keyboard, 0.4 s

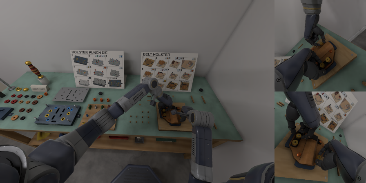R 278 593 306, 0 100 -1, 28 1 96, 6, tips 16 33 124, 16 64 125, 7 44 69, -10 41 61, -21 40 55. L 176 590 367, -1 100 0, -99 -1 17, 12, tips 15 -28 125, 15 -66 125, 7 -44 74, -10 -41 66, -21 -39 60. Base. Head 3 48. Camera 640, 0 74 67, 100 0 0

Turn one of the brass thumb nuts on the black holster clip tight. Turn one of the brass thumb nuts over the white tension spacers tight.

R> q41 x6 thumb 0 13 -4 index 2 -10 -3 middle -1 0 2 ring 0 0 2 little 0 -1 1 L> r1 s1 q39 x9 thumb 0 -9 -1 index 1 6 -1 middle 0 0 -1 ring 0 0 -1 little 0 0 -1
